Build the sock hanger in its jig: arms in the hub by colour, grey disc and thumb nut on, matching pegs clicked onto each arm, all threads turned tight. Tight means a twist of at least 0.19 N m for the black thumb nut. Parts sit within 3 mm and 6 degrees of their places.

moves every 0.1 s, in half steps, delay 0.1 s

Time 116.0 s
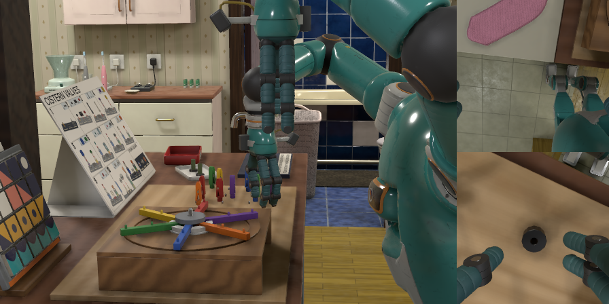C512 R516605624500600500537500407053t500465645i512535647m488535647e558537686 L516540486500600501505500600126t500575645i512426647m488426647e555518434

R500530502500478500500t500505500i500494500m500495500e494500496
R498524500500486500500t500505500i500494500m500495500
R500518500t500505500i500494500m500495500
R500510500t500505500i500494500m500495500
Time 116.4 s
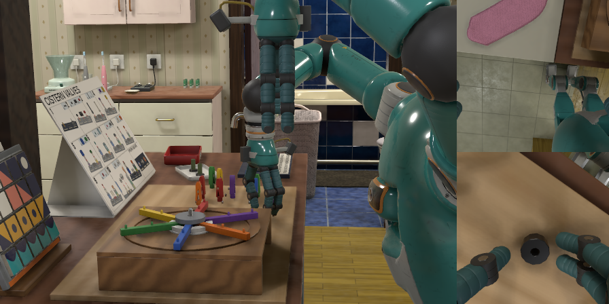C512 R516611625500600500550500413039t500472645i512528647m488528647e557537685 L516539486500600500505500600126t500575645i512426647m488426647e555518434

R500504500t500505500i500494500m500495500
Rt500505500i500494500m500495500
R500500500t500505500i500494500m500495500
Rt500504500i500494500m500495500
